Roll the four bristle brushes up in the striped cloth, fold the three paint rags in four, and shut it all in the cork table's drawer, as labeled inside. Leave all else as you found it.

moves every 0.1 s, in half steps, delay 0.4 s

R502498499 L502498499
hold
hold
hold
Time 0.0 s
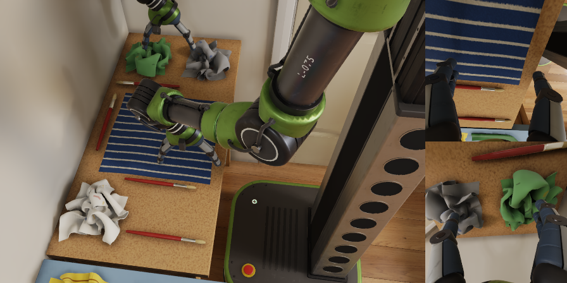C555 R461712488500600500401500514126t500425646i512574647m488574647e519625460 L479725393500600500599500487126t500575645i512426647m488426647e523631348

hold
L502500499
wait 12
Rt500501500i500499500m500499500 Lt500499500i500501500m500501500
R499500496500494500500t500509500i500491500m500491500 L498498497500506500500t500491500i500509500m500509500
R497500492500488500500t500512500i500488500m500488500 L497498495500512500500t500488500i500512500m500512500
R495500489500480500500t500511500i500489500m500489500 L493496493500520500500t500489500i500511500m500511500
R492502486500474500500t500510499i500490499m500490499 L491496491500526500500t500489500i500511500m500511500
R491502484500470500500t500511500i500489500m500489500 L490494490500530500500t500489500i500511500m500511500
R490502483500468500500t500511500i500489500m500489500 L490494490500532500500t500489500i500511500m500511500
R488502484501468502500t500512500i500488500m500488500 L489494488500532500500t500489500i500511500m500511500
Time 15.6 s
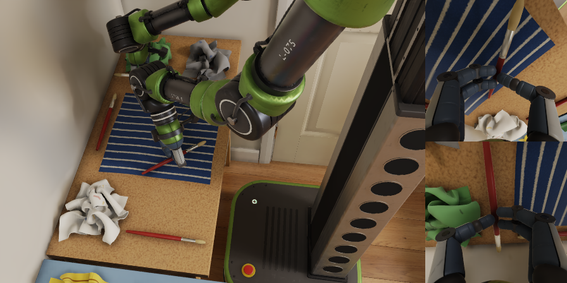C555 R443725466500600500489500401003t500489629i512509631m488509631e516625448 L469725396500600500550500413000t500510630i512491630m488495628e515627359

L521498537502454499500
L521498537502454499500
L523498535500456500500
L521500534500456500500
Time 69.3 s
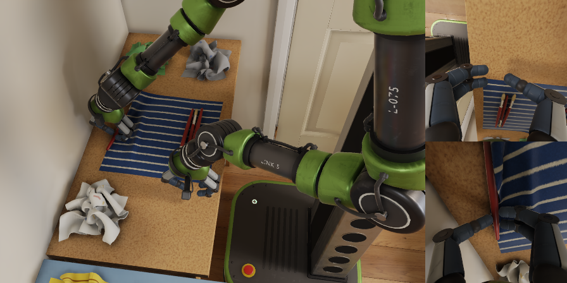C555 R426732418500600501595500470008t500487629i512512631m488512631e503617432 L482720368501600500401501514024t500521629i512480631m488480631e562627318

Rt500504497i500496497m500497497
hold
hold
hold
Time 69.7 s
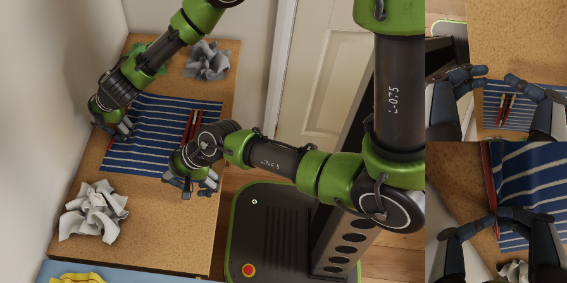C555 R426732418500600501595500470002t500490630i512509632m488509632e503617432 L482720368501600500401501514024t500521629i512480631m488480631e562627318

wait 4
R501494502
R501488502
R501484502
R500482500
R503482500
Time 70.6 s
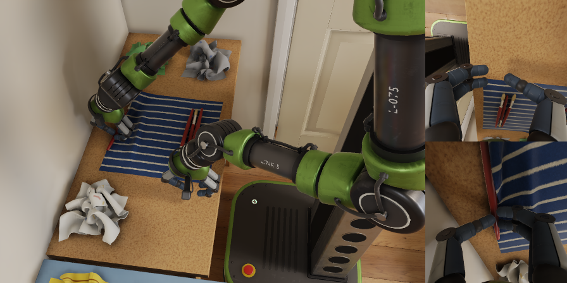C555 R426732418500600501595500470003t500490629i512509631m488509631e503618432 L482720368501600500401501514024t500521629i512480631m488480631e562627318

R502482499
R503482500
R501482502
R500482500
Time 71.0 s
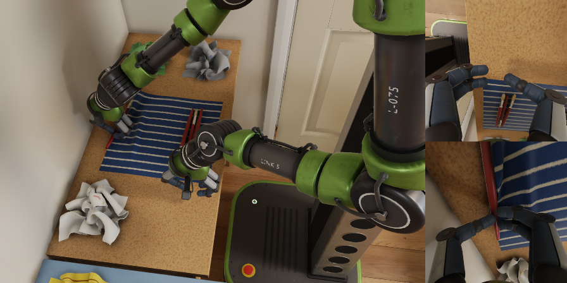C555 R426730418500600501595500470003t500490629i512509631m488509631e506619433 L482720368501600500401501514024t500521629i512480631m488480631e562627318

R500482500
R501484502
R501484502
R501482502
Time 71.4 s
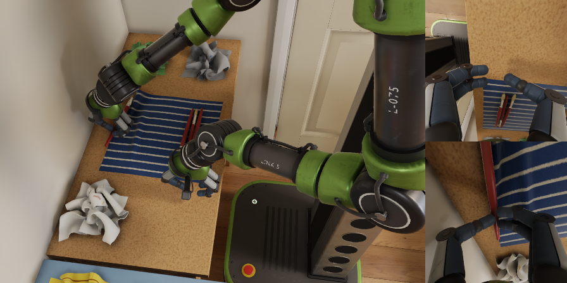C555 R426727418500600501595500470003t500490629i512509631m488509631e510621434 L482720368501600500401501514024t500521629i512480631m488480631e562627318

R501484502
R500488500
hold
R503496500
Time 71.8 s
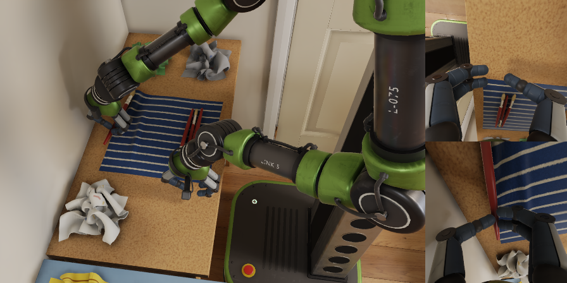C555 R426725418500600501595500470003t500490629i512509631m488509631e512623434 L482720368501600500401501514024t500521629i512480631m488480631e562627318

hold
R503498500
hold
R506492498
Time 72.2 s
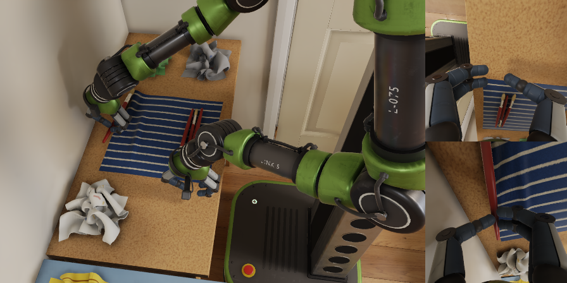C555 R425723418500600501595500470003t500490629i512509631m488509631e513623435 L482720368501600500401501514024t500521629i512480631m488480631e562627318

R517482496
R537472491498498501500
R561468486498494501500
R582474481500492500500
R594486477500492500500
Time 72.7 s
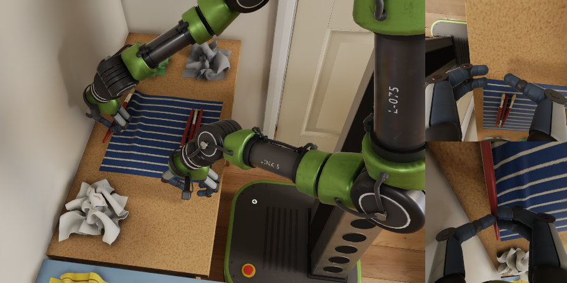C555 R426723418500600501595500470003t500490629i512509631m488509631e515624435 L482720368501600500401501514024t500521629i512480631m488480631e562627318

R598496475499492498500
R598502475499492498500
R598504475500492500500
R600506476500492500500
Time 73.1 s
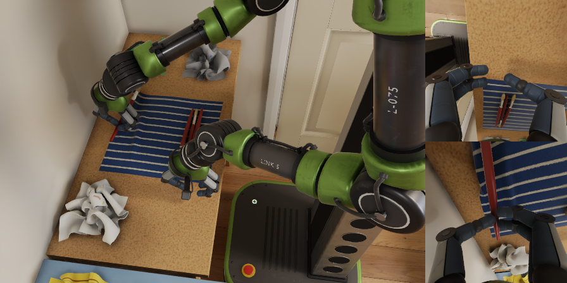C555 R433719416499600500596501472003t500490629i512509631m488509631e525628438 L482720368501600500401501514024t500521629i512480631m488480631e562627318

R600506476500492500500
R600504476
R599508477500494500500
R597516478499494498500
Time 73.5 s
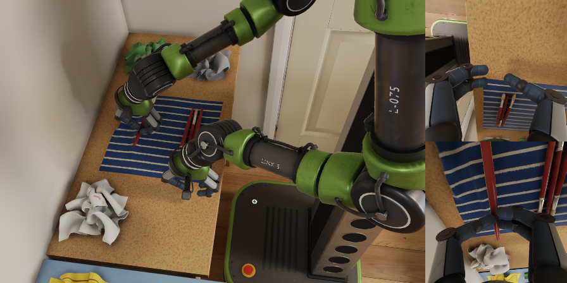C555 R451719411500600500597500477003t500490629i512509631m488509631e542632443 L482720368501600500401501514024t500521629i512480631m488480631e562627319

R587526480499494498500
R568530486
R547526491t500504498i500495496
hold
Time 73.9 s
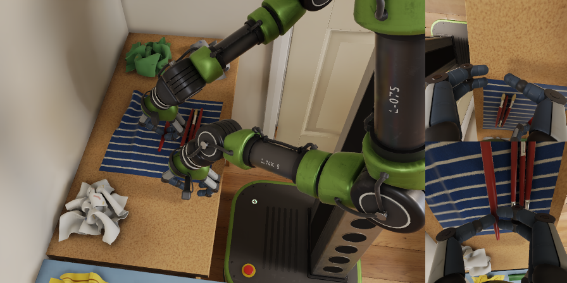C555 R467720407499600500598501480003t500490629i512509631m488509631e553632448 L483720368501600500401501514024t500521629i512480631m488480631e562627319

R512508499
hold
hold
hold
